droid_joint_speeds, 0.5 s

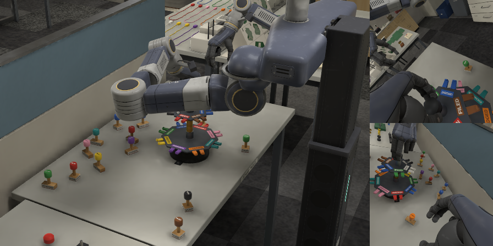R joints 83 72 -68 85 107 -94 -42, 405 -369 225, -20 17 -97, 65 76 0, 42, tips 15 18 124, 23 76 126, 6 75 126, -10 40 66, -21 39 60. L joints 19 84 -84 93 105 -65 -37, 382 -68 208, 0 0 -100, 27 96 0, 25, tips 16 -26 124, 23 -65 125, 7 -66 124, -10 -43 56, -22 -42 51. Torso joints 598. Base. Camera -366 1414 1005, 41 -78 -47, -89 -46 1

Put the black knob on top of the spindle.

[0.00, 0.00, 0.00, 0.01, 0.00, 0.00, 0.00, 0.55, 0.000, 0.000, 0.000, 0.000, 0.000, 0.000, 0.000, 0.000, 0.000, 0.000, 0.000, 0.000, 0.000, 0.000, 0.000, -0.69, 0.06, 0.05, -0.96, 0.42, -1.18, -1.96, 0.90, 0.000, 0.000, 0.000, 0.000, 0.000, 0.000, 0.000, 0.000, 0.000, 0.000, 0.000, 0.000, 0.000, 0.000, 0.000, 0.001, 0.000, 0.000, 0.000]
